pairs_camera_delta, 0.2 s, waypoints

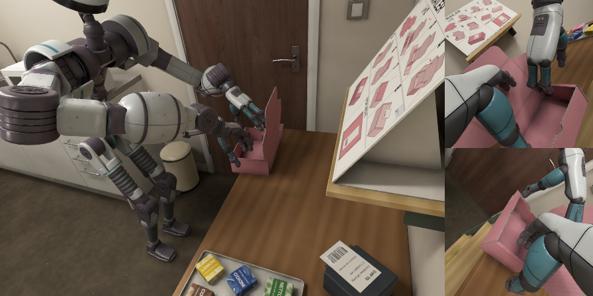R 73 25 1044, 49 81 33, 41 -54 73, 76, tips 21 10 153, 30 106 154, 6 106 154. L 116 -89 1127, 43 83 35, -46 -13 88, 119, tips 22 24 146, 30 -140 148, 6 -140 149. Base. Camera 1576, -16 -80 -58

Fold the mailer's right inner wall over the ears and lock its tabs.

R: position x=+6 y=-10 z=+3 rotation rx=+3.2 ry=+1.2 rz=+4.1 grip=-1 thumb thumb_x=+0 thumb_y=+0 thumb_z=+0 index index_x=+0 index_y=+1 index_z=+0 middle middle_x=+0 middle_y=+0 middle_z=+0 | L: position x=+6 y=-16 z=+22 rotation rx=-4.5 ry=-6.6 rz=-5.5 thumb thumb_x=+0 thumb_y=+0 thumb_z=+0 middle middle_x=+0 middle_y=+0 middle_z=+0 | base forward=+0 left=+0 turn_left=+0.0
